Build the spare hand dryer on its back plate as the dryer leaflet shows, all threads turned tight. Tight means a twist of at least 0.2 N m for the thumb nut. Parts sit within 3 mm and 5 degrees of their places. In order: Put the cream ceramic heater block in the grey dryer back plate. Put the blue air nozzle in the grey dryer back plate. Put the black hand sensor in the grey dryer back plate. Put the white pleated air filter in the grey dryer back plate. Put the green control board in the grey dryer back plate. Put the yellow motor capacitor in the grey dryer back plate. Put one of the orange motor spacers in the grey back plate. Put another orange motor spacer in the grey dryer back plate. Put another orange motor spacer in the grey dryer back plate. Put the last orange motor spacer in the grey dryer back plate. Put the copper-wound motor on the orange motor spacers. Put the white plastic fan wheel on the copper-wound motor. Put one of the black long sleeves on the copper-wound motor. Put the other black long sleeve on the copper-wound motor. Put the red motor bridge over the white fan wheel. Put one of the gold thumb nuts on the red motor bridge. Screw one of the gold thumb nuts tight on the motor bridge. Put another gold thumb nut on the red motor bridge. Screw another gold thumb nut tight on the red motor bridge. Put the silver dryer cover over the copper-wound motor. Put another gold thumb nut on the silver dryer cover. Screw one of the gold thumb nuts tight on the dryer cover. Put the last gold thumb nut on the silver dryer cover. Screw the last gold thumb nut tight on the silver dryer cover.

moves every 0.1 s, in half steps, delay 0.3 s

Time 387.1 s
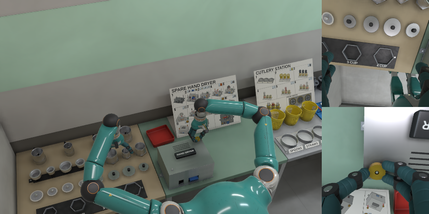C542 R547835556500600499405500467018t500483645i512518646m488517646e620785546 L444812507500600500593500538126t500575645i512426647m488426647e429781439

R497500497501608502500
R497500497501610502500
R496498499498610501500e498484494
R496498499498610501500
R496500499500608500500
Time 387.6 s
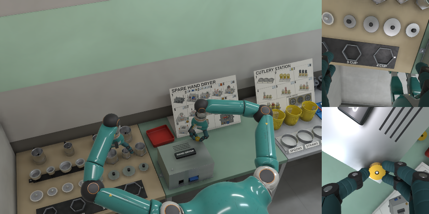C542 R547835555500600500424499565018t500483645i512518646m488517646e621780544 L444812507500600500593500538126t500575645i512426647m488426647e429781440

R496500499501608502500e496482493
R496500501501610502500
R496498501500610500500
R496498501500610500500
R497500503500610500500e494480491
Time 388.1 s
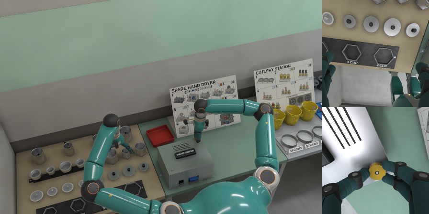C542 R547835555500600500517500599018t500483645i512518646m488518646e620776543 L444812507500600500593500538126t500575645i512426647m488426647e429781440

R497500503500608500500
R499500502500602500500
R499500502500564500500
Rt500509497i500493498m500495499
Rt500508498m500496499
